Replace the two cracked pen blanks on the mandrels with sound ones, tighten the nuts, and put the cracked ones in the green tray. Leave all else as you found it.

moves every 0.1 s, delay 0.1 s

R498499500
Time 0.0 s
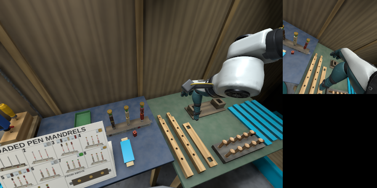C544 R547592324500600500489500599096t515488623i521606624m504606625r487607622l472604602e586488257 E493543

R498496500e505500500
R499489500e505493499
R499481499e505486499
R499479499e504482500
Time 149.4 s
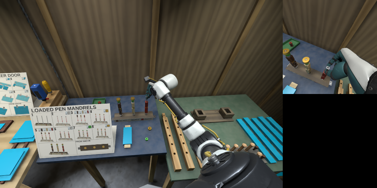C542 R511638393463593498494500600002t516532625i516555626m506544568r490541561l478540555e562619299 E467541

R499498499
hold
R499500499
R499504499
R499508499t499506498
R499509498
R500507498
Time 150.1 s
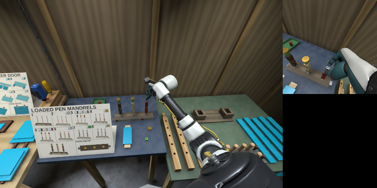C542 R511640393463593498493500600002t516532625i516555626m506544568r490541561l478540555e562619298 E467541

R500502499
hold
hold
hold
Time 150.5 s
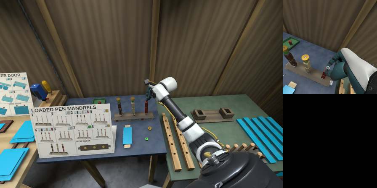C542 R511642393463593498494500600002t515532624i516555626m506544568r490541561l478540555e561620298 E467541

R499503499
R499508499
R500511498
R500508499t501506499
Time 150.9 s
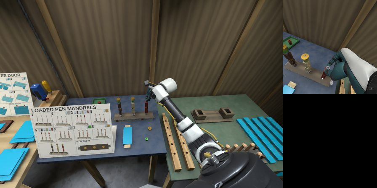C542 R511645393463593498494500600002t515532624i516555626m506544568r490541561l478540555e561620297 E467541

R499504499
hold
hold
hold
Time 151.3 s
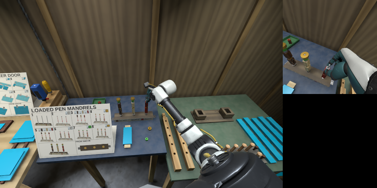C542 R511647393463593498494500600002t516532625i516555626m506544568r490541561l478540555e560621296 E467541

Rt500503499i500497499
Rt500500499i500499500
Rt500498500i500502500
Rt500496500i499504500
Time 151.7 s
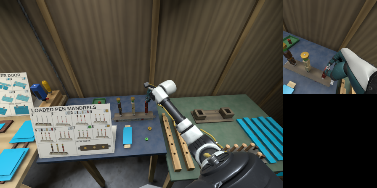C542 R511647393463593498494500600004t516531624i516556626m506544568r490541561l478540555e560621296 E467541

Rt500490500i499514499m500500502r500500501l500500501
Rt500492500r500500502l501499502
Rt500497500i500509500m500500502r500499503l501499503
Rt500501500i500502500m500500502r500499503l501499503
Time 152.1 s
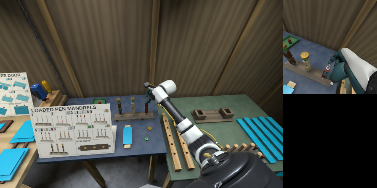C542 R511647393463593498494500600019t515523625i515569626m506544570r490541563l479540557e560621296 E467541

R500492499m500500502r500500502l500500502
R500479499m500500502r500500502l500500501
R500470494m500500502l500500501
R499469485m500500502
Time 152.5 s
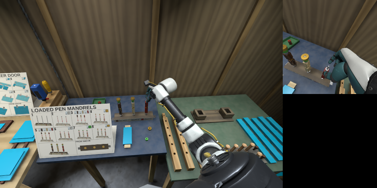C542 R511642393463593498494500600017t516524625i515569626m507544573r490540565l479539559e561620297 E467541

R499485472
R499509460
R499528453
R499536452
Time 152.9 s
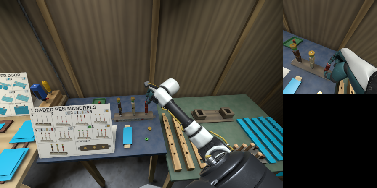C542 R511642379463593498494499600017t516524625i515569626m507543574r490540566l479539560e571621289 E467541

R499537453
R499538454
R499539455
R499541458
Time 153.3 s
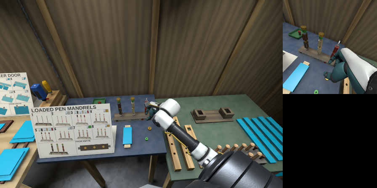C542 R511655363463593498494499600017t516524625i515569626m507543574r490540566l479539560e575625276 E467541

R499546462
R499550469
R499548479
R499541489
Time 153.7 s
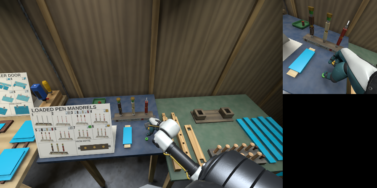C542 R511676349463593498494500600017t516524625i515569626m507543574r490540566l479539560e569632255 E467541

R499527496
R499513499
hold
hold
